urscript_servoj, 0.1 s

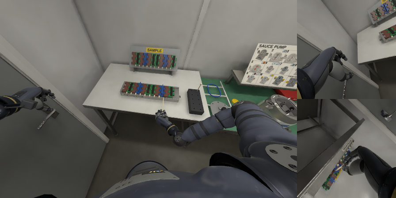R joints 52 46 -123 110 -57 -73 31, 462 -183 50, 93 -34 -10, 32 93 -17, 4, tips 15 37 125, 24 56 126, 7 57 125, -10 41 60, -22 40 55. L joints 79 94 -82 130 50 -48 52, 479 375 286, 26 0 -97, -97 0 -26, 29, tips 15 -17 125, 15 -77 125, 6 -44 74, -10 -40 66, -22 -39 60. Torso joints 819. Base. Head -11 52. Camera 124 -14 663, 60 -12 -79, -19 -98 0
servoj([0.9147, 0.7976, -2.1466, 1.9260, -0.9901, -1.2821, 0.5420]) # right
rq_move(244) # right
set_thumb([0.015, 0.037, 0.125]) # right
set_index([0.024, 0.056, 0.126]) # right
set_middle([0.007, 0.057, 0.125]) # right
set_ring([-0.010, 0.041, 0.060]) # right
set_little([-0.022, 0.040, 0.055]) # right
servoj([1.3813, 1.6478, -1.4312, 2.2737, 0.8808, -0.8402, 0.9037]) # left
rq_move(179) # left
set_thumb([0.015, -0.017, 0.125]) # left
set_index([0.015, -0.077, 0.125]) # left
set_middle([0.006, -0.044, 0.074]) # left
set_ring([-0.010, -0.040, 0.066]) # left
set_little([-0.022, -0.039, 0.060]) # left
set_torso([0.819])
set_base([0.000, 0.000, 0.0000])
set_head([-0.1955, 0.9079])

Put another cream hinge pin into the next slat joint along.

servoj([0.9262, 0.8136, -2.1436, 1.9294, -0.9749, -1.2516, 0.5571]) # right
rq_move(255) # right
set_thumb([0.016, 0.043, 0.123]) # right
set_index([0.023, 0.052, 0.124]) # right
set_middle([0.006, 0.053, 0.124]) # right
set_ring([-0.011, 0.041, 0.060]) # right
set_little([-0.021, 0.040, 0.055]) # right
set_thumb([0.015, -0.017, 0.124]) # left
set_little([-0.021, -0.040, 0.059]) # left
set_base([0.000, 0.000, -0.0004])
